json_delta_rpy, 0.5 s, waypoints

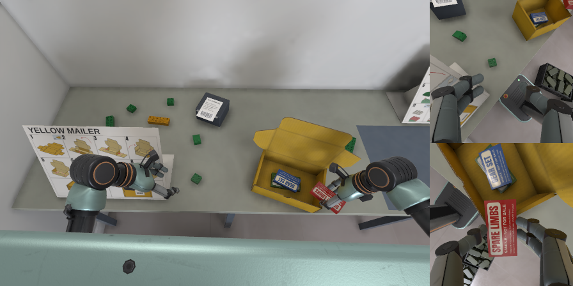R 325 -363 117, 6 12 -99, 71 -71 -5, 47, tips 0 -32 145, 12 32 147, -12 32 146. L 335 151 186, 23 -46 -86, -76 -64 14, 61, tips 0 40 146, 12 -38 146, -12 -38 146. Base. Head 2 60. Camera 118 1 802, 50 2 -87, 3 -100 0

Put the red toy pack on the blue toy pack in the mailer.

{"right": {"position": {"x": 66.0, "y": 88.4, "z": -0.9}, "rotation": {"roll": -0.4, "pitch": -3.0, "yaw": 15.7}, "grip": 0.25, "thumb": {"thumb_x": 0.0, "thumb_y": 10.1, "thumb_z": -2.7}, "index": {"index_x": 0.0, "index_y": -8.4, "index_z": -1.3}, "middle": {"middle_x": 0.0, "middle_y": -8.6, "middle_z": -1.3}}, "left": {"position": {"x": 0.3, "y": 0.7, "z": -0.3}, "rotation": {"roll": -0.1, "pitch": 0.0, "yaw": 0.0}, "grip": 0.49, "thumb": {"thumb_x": 0.0, "thumb_y": 0.2, "thumb_z": 0.0}, "index": {"index_x": 0.0, "index_y": -0.3, "index_z": 0.0}, "middle": {"middle_x": 0.0, "middle_y": 0.3, "middle_z": 0.1}}}
